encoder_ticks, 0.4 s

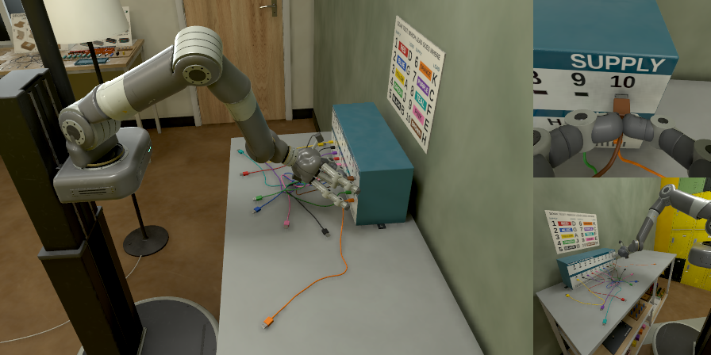R joints 23 56 35 117 34 -65 70, 753 54 157, 89 -4 -46, -3 -100 3, 0, tips 0 -11 159, 30 110 168, 0 9 162, -30 110 168. Torso joints 890. Base. Camera 510 -1015 893, 0 83 -55, 100 -4 -5
2312,2689,2452,3381,2437,1314,2844,0,0,-11,159,30,110,168,0,9,162,-30,110,168,890,0,0,2048

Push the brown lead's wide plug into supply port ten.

2311,2692,2450,3371,2435,1320,2840,0,0,-7,157,30,110,168,0,2,158,-30,109,169,890,0,0,2048
